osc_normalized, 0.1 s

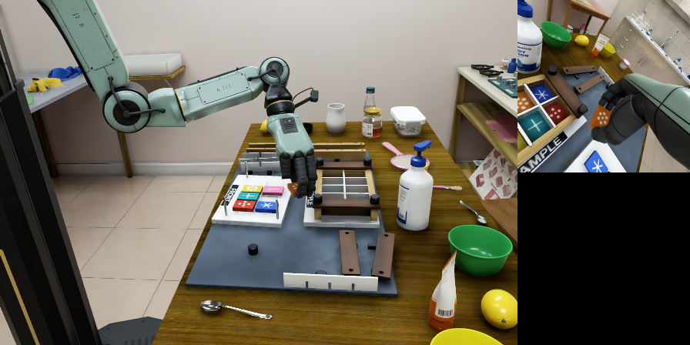R 537 -99 120, 0 0 -100, 3 -100 0, 50, tips 20 21 149, 31 90 150, 8 90 150, -14 52 67. Base. Camera 306 -961 577, 14 89 -43, 98 -19 -7

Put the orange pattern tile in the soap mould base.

[-0.022, 0.065, 0.002, -0.002, -0.003, 0.197, 0.39, 0.000, 0.000, 0.000, 0.000, 0.000, 0.000, 0.000, 0.000, 0.000, 0.000, 0.000, 0.000, 0.000, 0.000, 0.000]
